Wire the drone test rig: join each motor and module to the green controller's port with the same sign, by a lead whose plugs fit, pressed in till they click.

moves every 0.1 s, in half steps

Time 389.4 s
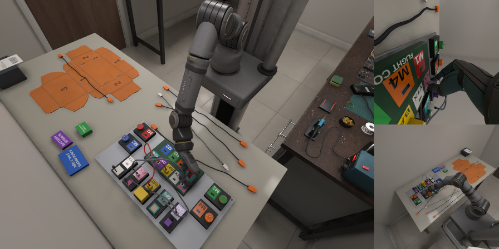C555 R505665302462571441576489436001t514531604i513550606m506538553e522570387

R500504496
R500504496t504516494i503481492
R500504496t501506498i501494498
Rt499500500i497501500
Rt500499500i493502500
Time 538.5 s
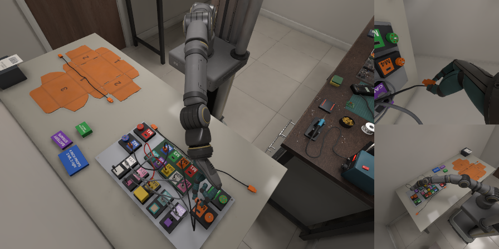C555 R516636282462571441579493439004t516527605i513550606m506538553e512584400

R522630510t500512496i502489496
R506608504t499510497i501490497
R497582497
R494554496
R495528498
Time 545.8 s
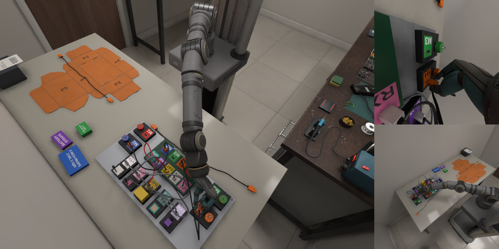C555 R518664283463570439588504452002t510531604i512554607m506537552e511604397

R494514507497498493500
R492516508493498488500e469496505
R492514508493500488500
R494514507496500495500
R495514504503500501500
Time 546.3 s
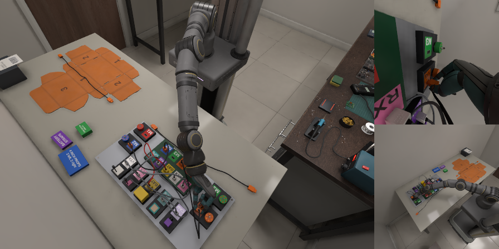C555 R518664283468569435588496452002t509531603i512554607m506537552e506603397

R496514502507500506500
R498512501509500507500
hold
hold
hold
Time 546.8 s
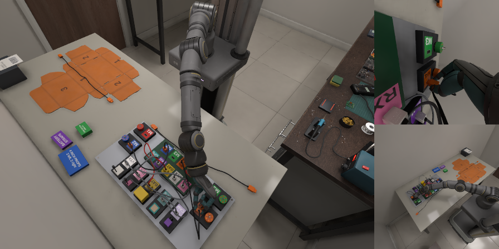C555 R518664283465570438588501452002t509531603i512554607m506537552e510603397

R497512503503498501500
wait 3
R497510503
R499506503
R500504504
R500502504
hold
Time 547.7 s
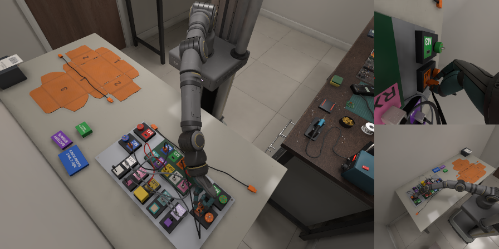C555 R518664283465570438588501452002t510531604i512554607m506537552e510602397

hold
hold
hold
R499504503498506496500t504519492i505473488
R499504503494512492500t504516494i504476491
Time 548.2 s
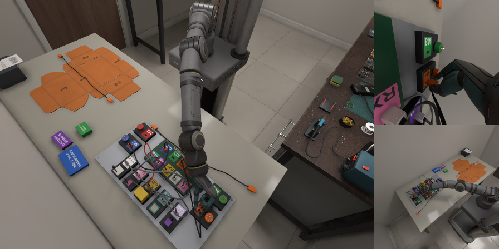C555 R518664283465570438588501452002t510531604i512554607m506537552e509602397

R499504503491516489500t504514495i504478492
R499506503490518487500t504513496i502480493
R499506503490518487500t504512496i500481493
R499506503490518487500t504511497i501482494
R499504503489518490500i502483495
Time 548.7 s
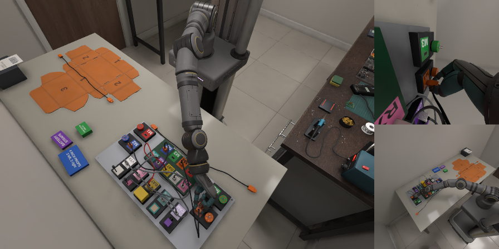C555 R518664283463569437581490442003t509529604i513553607m506537552e505601398

R499504503491516489500t504511497i502484495
R499504503492512492500
R498504501496506495500
Rt505511497
hold
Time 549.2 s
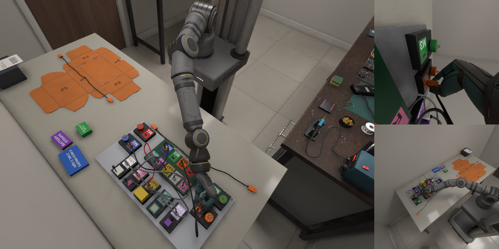C555 R518664283462567437575483436004t509528604i513552607m506537552e501604399

hold
hold
R496504502503494501500t506516495i504480493m500500501
R496504502503488503500t506521492i505475490
R497504503506484504500i503475489
R497504503507482506500t506520492
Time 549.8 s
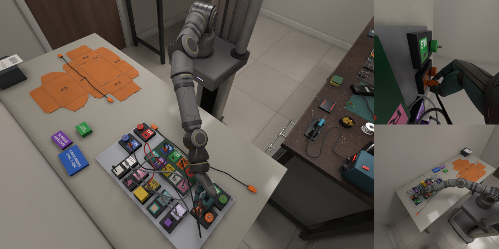C555 R518664283464568436579485440003t508530604i513552607m506537553e501603399

R497504503507482506500
R496504502507482506500
hold
hold
R497506503
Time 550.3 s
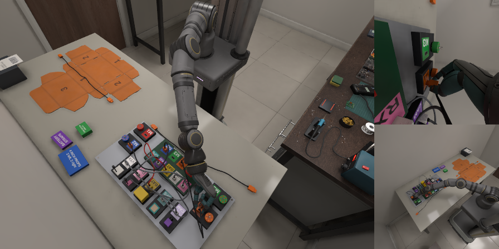C555 R518664283468569434585489448002t509530604i515553607m506537553e502603398

hold
hold
hold
R498502501t505516494i502478491m500500499
R498498501t505514496i502480493
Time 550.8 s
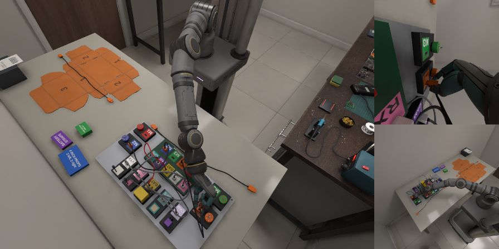C555 R518664283468569435585489448003t509530604i515553607m506537553e502603398

R498494501t505512497i501482494
R499492503t504510497i500483494
R499492503i499484495
R498490501t503509497i500487496
Rt503507498i501491497m500500501
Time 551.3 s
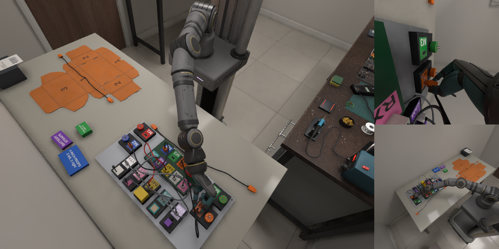C555 R518663283468569435585490448005t511527605i513551606m506537552e502602398

Rm500500503
Rm500500504
R499498503
hold
hold
hold
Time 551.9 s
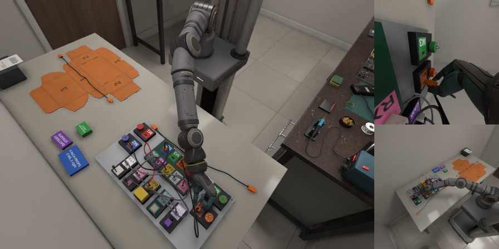C555 R518662283468569435585490448005t512526605i513551606m506537556e502601398

R501484502t502509498i501490498
R502464504502500499500i501489497
R510430509t502510498m500500499
R520406515504500500500
R531398521510502498500
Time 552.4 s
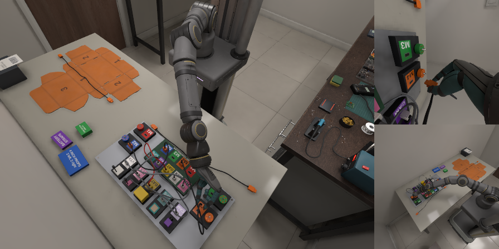C555 R520651285469570436585490448006t512526605i513551606m506537555e503593399

R536408524517508493500
R538424523521518489500
R536440522522526486500
R535452520520532485500
R535460520516536482500
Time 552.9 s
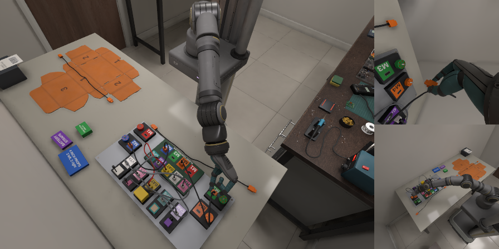C555 R528638290467581452575492435006t512526605i513551606m506537555e517577402

R537466521511540480500
R541472524506544478500
R542476527498548475500
R546482530492550471500
R547488532482550464500
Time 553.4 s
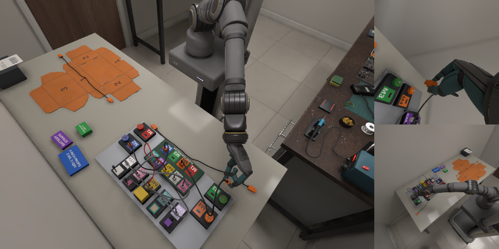C555 R538633295469587463548481414006t512526605i513551606m506537555e534570407

R549494533474548459500t502511497i502489497
R548500536469544454500i502490497
R547508538468540451500
R547514538471536447500
R548520540475530443500
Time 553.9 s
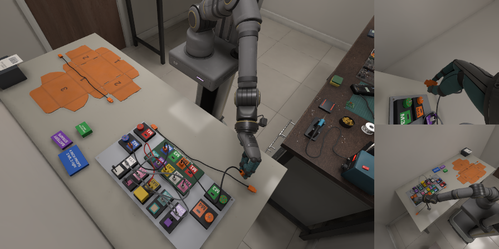C555 R549634302486586451509452413005t512526605i514551607m506537555e543565414

R547524538481520441500
R546528537485512439500
R546532535493502438500
R545536533499496437500
R542542532507490436500
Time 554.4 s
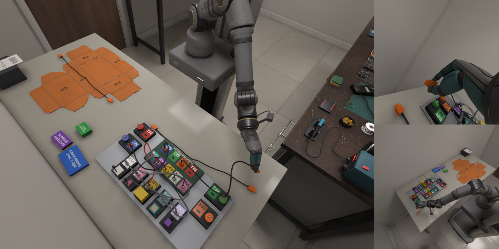C555 R560641309521581445481449416005t512526605i514551607m506537555e537563413

R541546530516486436500
R543552529525482437500i501489496
R543560529534480442500t502512497i501487496m500500499
R546572530542480447500t502514496i502486495m500500498
R545582528546480456500t503515496i503485495
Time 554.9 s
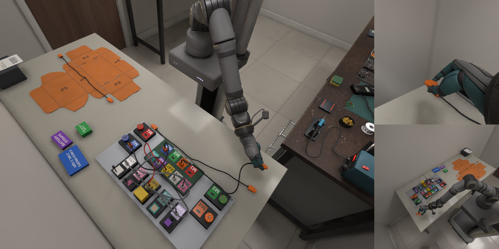C555 R571654316559573467475478406005t512526605i513551606m506537554e523569406

R541590528537484471500t503516495i503483494
R534592524523488483500t503518494i503482493
R523582518t503516495i502484494
R514564512506496498500t502511497i500489496m500501499
R505540507t503509498i499490497m499500500
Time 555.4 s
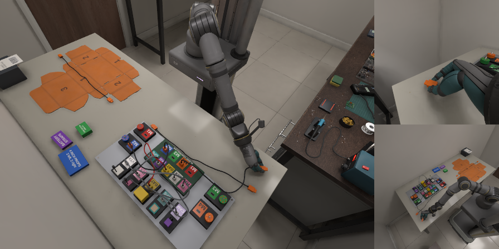C555 R578670321569570482480494402005t512527605i514551606m506538553e517583399

R502522504m500500501
R499508503502500499500
Rt501507498i501492497
R498502501t499502499i500497499
Rt498499500i500501500m500500499
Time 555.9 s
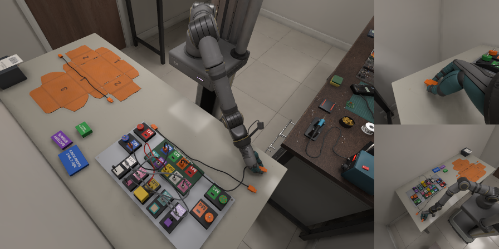C555 R578672321569570483481495402006t514526605i513552607m506538554e517585399

Rt498498500
Rt498497500i500501500
Rt499496500i500501499
Rt498493500i499505499m500500501
Ri499504499m500499504
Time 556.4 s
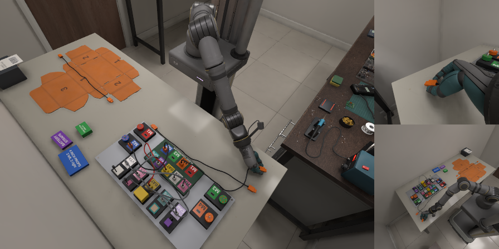C555 R578672321569570483481495402011t514524605i513556606m506538554e517585399

Ri499502500m500499503
Rt497496500i500499500m500499506
Ri500498500
Rm499501503
Rt496498500m499500502
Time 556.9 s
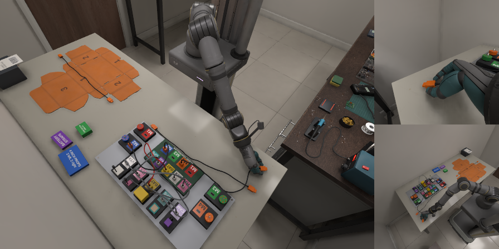C555 R578672321569570483481495402012t514521604i512556606m505537560e517585399

Rm500500502
Rt496499500m500500502
hold
hold
Rt495499500
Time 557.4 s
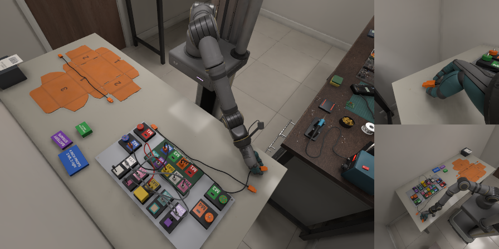C555 R578672321569570483481495402012t514522604i512556606m505536562e517585399

hold
hold
R500500500500494500500t495498500i500501500
R501498497500488500500
R503500497500482500500t495497500
R501504497499482503500
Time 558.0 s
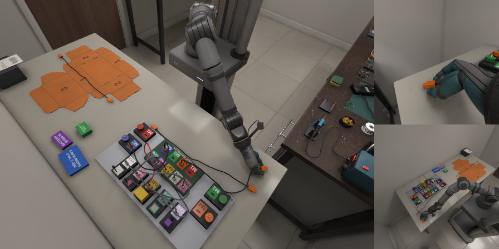C555 R579671321570570486486495401013t512521604i513557606m505537562e514587398

R499508498
R498510501t497498500
R498510501500498500500
Rt498502500i500495500
Rt499504500i501493500
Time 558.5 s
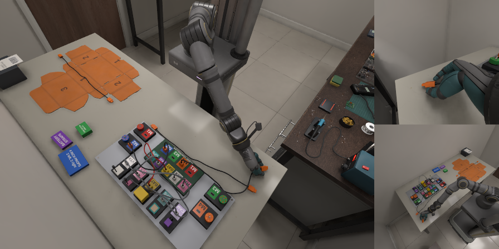C555 R579672321570570490491495401013t514521604i513556606m505537562e511590398

Ri501493499
Rt498504500i501493499
Rt497504500i500494500
Rt497504500
Rt497505500i501496500
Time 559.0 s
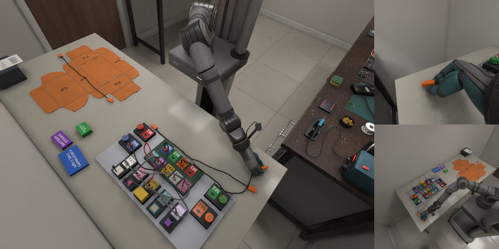C555 R579672320571570490491495401005t516524605i513547606m505537562e511591398

R501506502t498509498i502491497
Rt498517494i503483493m500500497
Rt499523491i504477489
hold
Rm500500497
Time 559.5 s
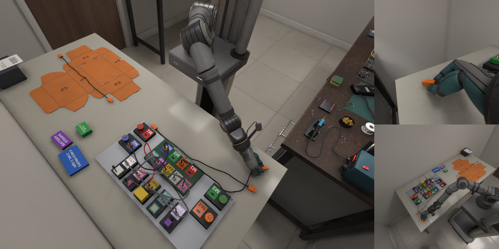C555 R579672320571570490491494401001t516527605i514544605m505537559e511591398

hold
Rm500500497
hold
Rm500500498
hold
R498504501m500500498
R498502501
Rt499511497i502489496
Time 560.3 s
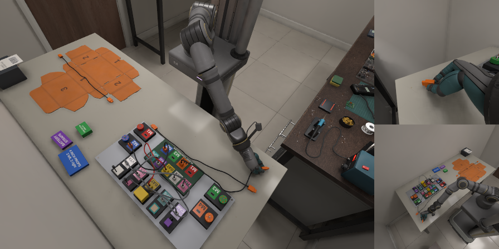C555 R579672320570570490491494401000t516527605i514544605m505537554e511591398

Rt500501500i500501500m500500501
Rt500499500
Rt500499500i500502500
Rt500499500i500502500
Rt499498500i499503500
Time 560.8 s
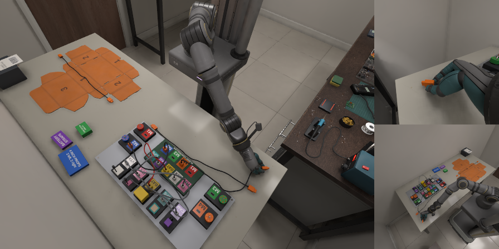C555 R579672320570570490491495401004t517525605i514546605m505537555e511591398

Rt497496499i498510499m500500502
Rt496496499i498511499m500501503
Rt495496499i498511500m500500504
Rt495496500i499508501m500501503
R496496502t496502500i500502500m500499504
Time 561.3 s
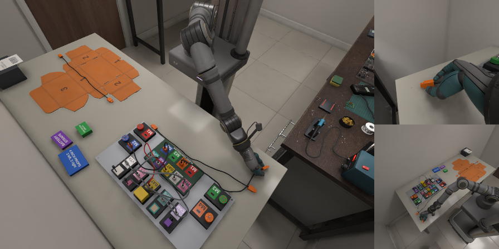C555 R579672320570570490491495401012t516522604i512557605m505537559e511591398

R494490502t498511498i502491498m500499501
R487480501t499518495i503482495m500500498
R478472501t501518494i503482494m500500497
R468470503t501509497i501491497m500500497
R462472503t500501500i500499500m500500497
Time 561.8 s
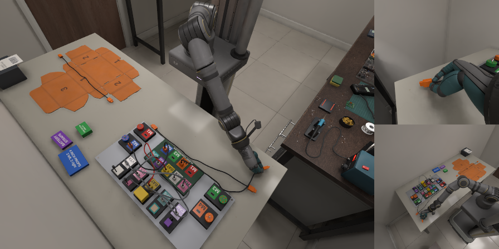C555 R576669321570571490491495401000t514533602i515547602m505537558e508587399

R460478502t499499501i499501501
R464484502i499501501m500500498
R474490500
hold
Rt500499501i500500501
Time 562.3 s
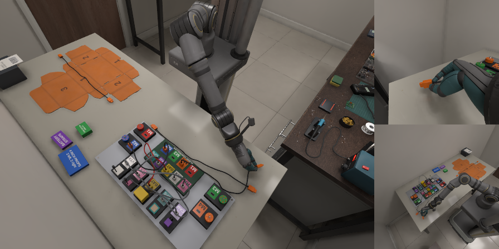C555 R570666321570571490491495401000t513531603i513549604m505537555e503586401

Rm500500501
Rt500500501i500499500
Rt500494501i499504500m500500507
Rt500493501i499505500
Rt500493501
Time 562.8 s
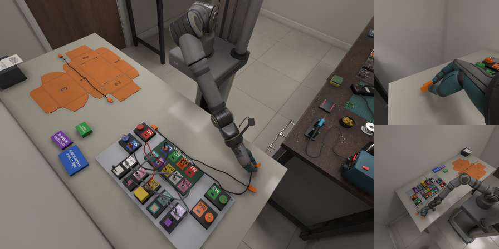C555 R570666321570571490491495401006t512526604i513553605m506536561e502586401

Rt501498500i500501500
hold
hold
hold
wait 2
R497498503
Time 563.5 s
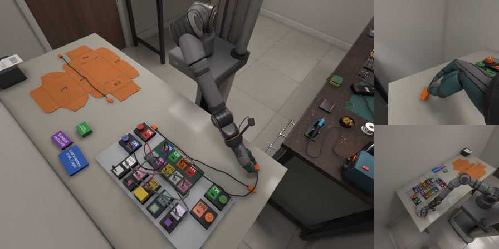C555 R570666321570571490491495401008t513525604i513554605m505537562e502586401

R495498504 B500501500
R493498505 B500503500
R492498506 B500504500
R491498508 B500505500
R488498512 B500507500
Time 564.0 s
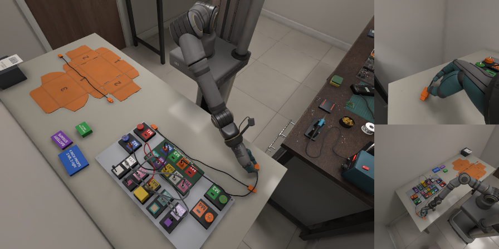C555 R570666321570570490491495401008t513524604i513554605m505537562e502585400

R485498515 B500508500
R484500513 B500509500
R481500517 B500510500
R479498518 B500511500
R478498520 B500512500
